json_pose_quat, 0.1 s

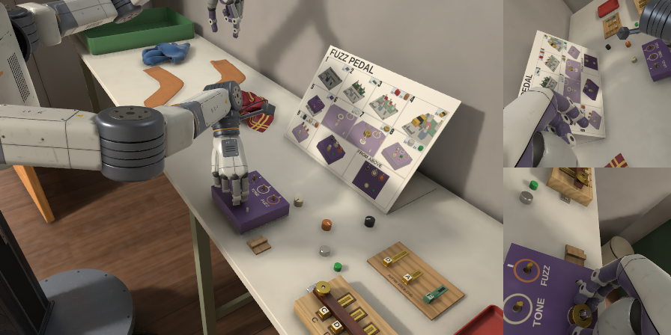R 579 -100 58, 0 0 -100, 5 -100 0, 21, tips 16 27 125, 24 62 125, 6 63 125, -10 43 56, -22 41 51. L 583 270 322, 0 0 -100, -70 71 0, 38, tips 15 -11 124, 15 -83 126, 7 -44 74, -10 -40 66, -21 -39 60. Base. Camera 521 -760 627, 11 80 -60, 99 -12 1
{"right": {"position": [0.579, -0.100, 0.058], "rotation": [0.002, 1.000, 0.027, 0.001], "gripper": 0.021, "thumb": [0.016, 0.027, 0.125], "index": [0.024, 0.062, 0.125], "middle": [0.006, 0.063, 0.125], "ring": [-0.010, 0.043, 0.056], "little": [-0.022, 0.041, 0.051]}, "left": {"position": [0.583, 0.270, 0.322], "rotation": [0.001, -0.380, 0.925, 0.000], "gripper": 0.038, "thumb": [0.015, -0.011, 0.124], "index": [0.015, -0.083, 0.126], "middle": [0.007, -0.044, 0.074], "ring": [-0.010, -0.040, 0.066], "little": [-0.021, -0.039, 0.060]}, "base": [0.000, 0.000, 0.000]}

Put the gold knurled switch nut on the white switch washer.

{"right": {"position": [0.579, -0.100, 0.057], "rotation": [0.002, 0.971, 0.239, 0.001], "gripper": 0.027, "thumb": [0.016, 0.024, 0.124], "index": [0.024, 0.066, 0.125], "middle": [0.006, 0.067, 0.125], "ring": [-0.011, 0.042, 0.056]}, "left": {"position": [0.582, 0.270, 0.323], "thumb": [0.015, -0.011, 0.125], "index": [0.015, -0.083, 0.125], "little": [-0.021, -0.039, 0.059]}}
